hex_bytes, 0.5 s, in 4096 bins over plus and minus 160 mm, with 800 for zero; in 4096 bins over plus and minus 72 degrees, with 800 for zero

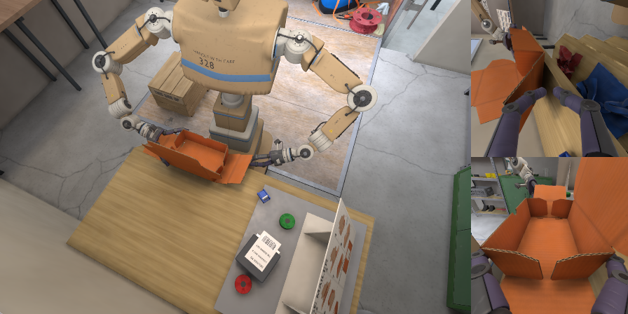R -294 922 503, 86 34 -37, -39 0 -92, 126, tips 0 -94 132, 0 92 135. L 32 938 430, -92 40 -1, 40 92 1, 10, tips 0 14 146, 0 -13 146. Base. Camera 1833, -4 90 44, 100 4 0

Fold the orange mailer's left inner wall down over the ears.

80080080080080080000080085282F80076284581962089774685C83C72880097A803800679802800800800
